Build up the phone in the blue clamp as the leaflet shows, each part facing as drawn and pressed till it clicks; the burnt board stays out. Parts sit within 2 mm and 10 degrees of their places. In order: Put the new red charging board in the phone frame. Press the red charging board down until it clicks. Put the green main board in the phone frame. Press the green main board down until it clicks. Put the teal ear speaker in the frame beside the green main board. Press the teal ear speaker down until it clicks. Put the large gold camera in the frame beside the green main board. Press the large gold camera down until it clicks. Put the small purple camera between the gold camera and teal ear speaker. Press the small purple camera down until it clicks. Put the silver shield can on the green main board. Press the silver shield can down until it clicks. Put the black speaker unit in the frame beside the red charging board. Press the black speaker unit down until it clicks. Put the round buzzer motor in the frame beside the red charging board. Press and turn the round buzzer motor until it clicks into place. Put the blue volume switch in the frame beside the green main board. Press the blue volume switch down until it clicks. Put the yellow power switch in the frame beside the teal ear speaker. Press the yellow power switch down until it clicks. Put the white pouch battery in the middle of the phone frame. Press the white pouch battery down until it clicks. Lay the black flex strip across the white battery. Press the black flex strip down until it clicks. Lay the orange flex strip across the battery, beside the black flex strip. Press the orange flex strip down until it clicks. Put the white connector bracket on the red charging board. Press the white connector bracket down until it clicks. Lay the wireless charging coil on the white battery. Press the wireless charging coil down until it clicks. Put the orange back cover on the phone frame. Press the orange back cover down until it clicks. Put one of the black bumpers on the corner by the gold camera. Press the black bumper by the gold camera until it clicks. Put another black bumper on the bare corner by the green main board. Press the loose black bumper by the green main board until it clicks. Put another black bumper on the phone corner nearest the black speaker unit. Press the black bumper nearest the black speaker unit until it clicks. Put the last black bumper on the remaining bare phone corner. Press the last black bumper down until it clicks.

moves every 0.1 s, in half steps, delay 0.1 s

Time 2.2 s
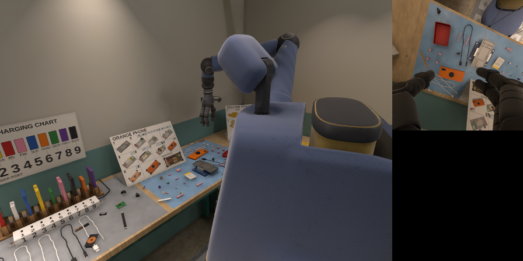C519 R511595577500600499454500411085t500440677i515547676m485547676e614486546

Rt500510500i500488486m500488486
Rt500510496i500489490m500489490
Rt500512489i500490495m500490495
R500494497t500512485i500491499m500491499
R500488497t500512486i500489500m500489500e502498504
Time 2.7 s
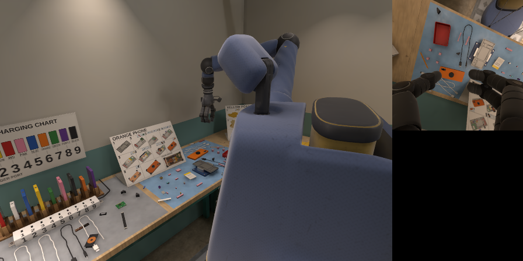C519 R511595577500600499454499411048t500458670i515528660m485528660e614486546

R501480496t500510492i500495500m500495500e502490504
R502472497t500507497i500495500m500495500e502480504
R502466497t500506500e501474506
R500458497t500505500e501466506
R500452497t500508500e500460503
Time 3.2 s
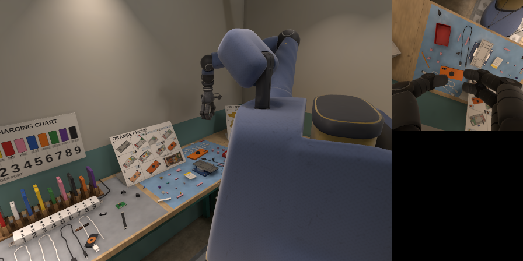C519 R511589577500600499454499411026t500471659i515519660m485519660e615479546

R500446497e500458500
R501444496t500505500e501458498
R501450496t500500499i500498499m500498499e502462501
R502456497t500502499i500497499m500497499e502464504
R501456498t500504498i500496498m500496498e501464506
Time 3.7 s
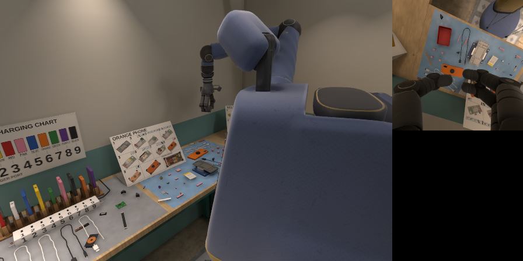C519 R511577577500600499454500411018t500478658i515518660m485518660e615468545

R500456497t500501500i500501500m500501500e501462506
R500452497t500500501i500502501m500502501e499460504
R501452496e500460503
R501454496e502462504
R501454496e502462504
